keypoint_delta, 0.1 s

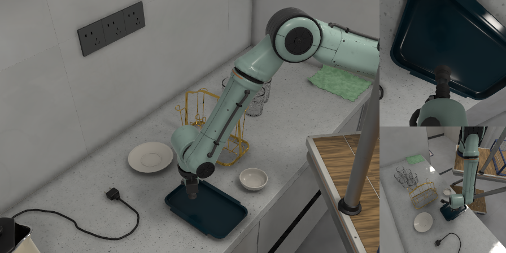R -38 911 830, 0 100 0, 100 0 7, 40. Camera 955, -3 62 78, 100 5 0

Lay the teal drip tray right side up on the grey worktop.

R525512492500500500500500500
